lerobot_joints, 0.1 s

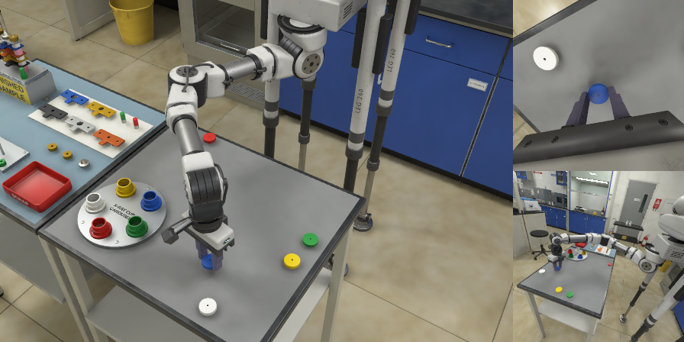R joints 27 96 -89 75 -85 92 -121, 844 115 36, 1 0 -100, -19 -98 0, 35. Torso joints 521. Base. Camera 1393 579 972, -62 -39 -69, -53 85 0
{"j1.pos": 26.9, "j2.pos": 96.1, "j3.pos": -89.1, "j4.pos": 74.9, "j5.pos": -84.9, "j6.pos": 92.0, "j7.pos": -121.1, "grip.pos": 32, "t1.pos": 521.1, "forward.pos": 0.0, "left.pos": 0.0, "turn_left.pos": 0.0}

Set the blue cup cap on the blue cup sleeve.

{"j1.pos": 33.0, "j2.pos": 96.4, "j3.pos": -87.1, "j4.pos": 79.7, "j5.pos": -84.6, "j6.pos": 93.6, "j7.pos": -122.2, "grip.pos": 29, "t1.pos": 522.8, "forward.pos": 0.0, "left.pos": 0.1, "turn_left.pos": 0.0}
